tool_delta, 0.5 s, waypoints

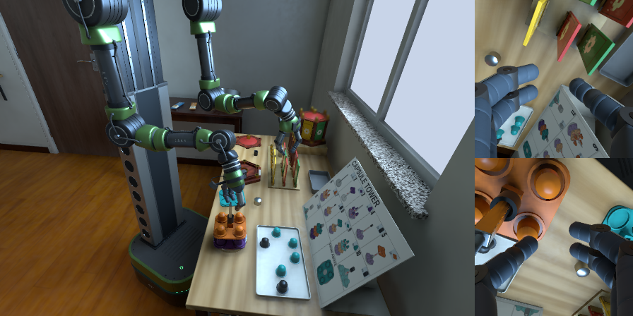R 2 595 658, 1 99 11, -52 -8 85, 31, tips 0 -25 146, 12 23 147, -12 23 147. L 229 519 909, 3 99 -12, 96 1 26, 30, tips 0 24 146, 12 -23 146, -12 -23 147. Base. Camera 722, 1 53 85, 100 -3 0

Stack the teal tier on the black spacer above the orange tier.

R445599540503457558501t500499500i500500500m500500500 L500500500500500500501t500500500i500500500m500500500 B500500500
